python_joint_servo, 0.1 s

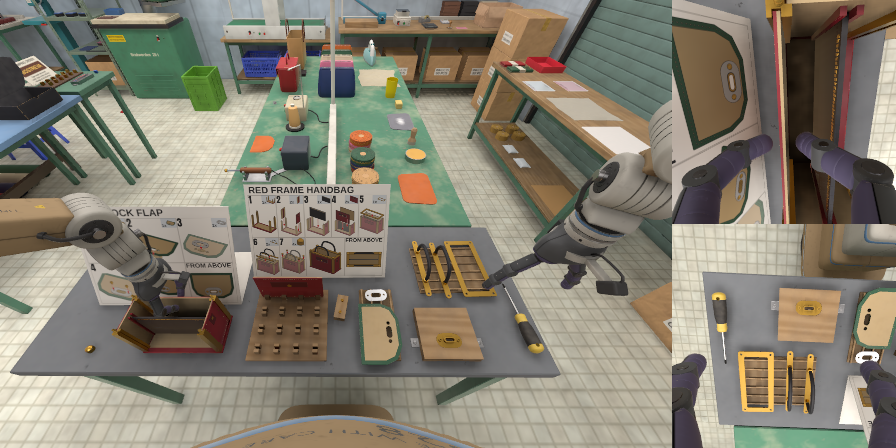R joints 121 54 -127 119 -72 10 61, 332 -361 302, 0 0 -100, 0 100 0, 126, tips 0 -74 146, 0 74 147. L joints 86 48 -124 86 -51 -1 129, 384 401 122, 3 0 -100, -100 0 -3, 20, tips 0 19 146, 0 -18 146. Torso joints 666. Base. Head 0 48. Camera 95 0 734, 67 0 -74, 0 -100 0
right.servo_j([2.119, 0.940, -2.217, 2.085, -1.251, 0.175, 1.071])
right.gripper.move(0.126)
right.move_thumb(0.000, -0.074, 0.146)
right.move_index(0.000, 0.074, 0.147)
left.servo_j([1.505, 0.830, -2.170, 1.495, -0.898, -0.018, 2.250])
left.gripper.move(0.020)
left.move_thumb(0.000, 0.019, 0.146)
left.move_index(0.000, -0.018, 0.146)
torso.move(0.666)
base.move(0.000, 0.000, 0.000)
head.move(-0.001, 0.837)

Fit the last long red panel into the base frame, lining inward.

left.servo_j([1.535, 0.845, -2.163, 1.525, -0.928, -0.017, 2.258])
